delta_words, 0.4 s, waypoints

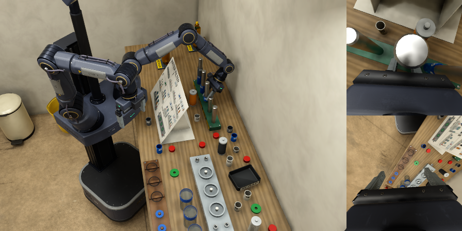R -186 982 917, 0 100 0, 65 0 76, 110. L 174 1347 1413, -49 84 -24, -43 0 90, 31. Base. Camera 1416, -1 73 68, 100 2 0

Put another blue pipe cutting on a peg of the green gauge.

R right 0 tipaway 0 L down 14 tipaway 0 open 21 B500500500
